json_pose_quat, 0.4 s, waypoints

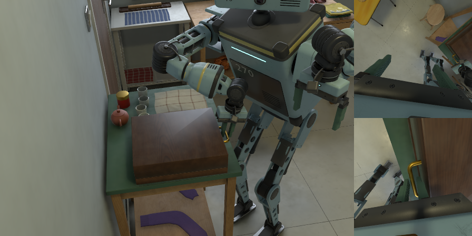R 291 29 68, 15 -10 -98, 84 -51 18, 19. L 354 416 404, 0 0 -100, 0 -100 0, 110. Base. Camera 1104 803 998, -47 -64 -60, -78 63 -6
{"right": {"position": [0.291, 0.029, 0.068], "rotation": [0.079, 0.868, 0.489, 0.039], "gripper": 0.019}, "left": {"position": [0.354, 0.416, 0.404], "rotation": [0.000, 1.000, 0.001, 0.000], "gripper": 0.110}, "base": [0.000, 0.000, 0.000]}

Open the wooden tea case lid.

{"right": {"position": [0.293, 0.028, 0.059]}}
